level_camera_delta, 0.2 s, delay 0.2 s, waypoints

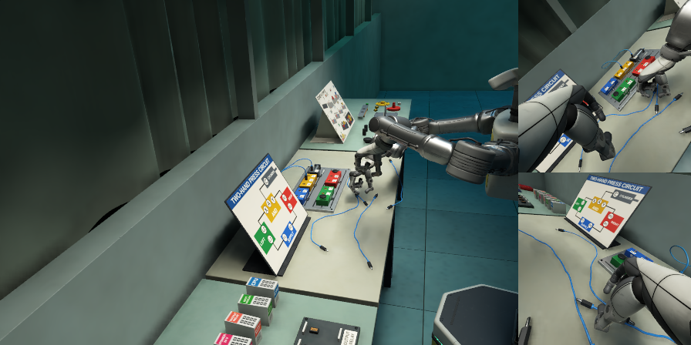R 371 858 1679, 3 95 -31, -99 -2 -16, 11, tips 16 31 122, 18 70 123, 7 47 80, -11 44 71. L 352 688 1494, 0 100 0, 79 0 -62, 12, tips 16 -30 122, 18 -71 124, 7 -47 80, -11 -44 71. Base. Camera 899, -3 40 92, 100 8 0

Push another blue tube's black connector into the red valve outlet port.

R504530476500500500491t501508498i500493498m500500498r500500498 L499500500500500500499t500499500i500501500m500501499r500500500 B500500500
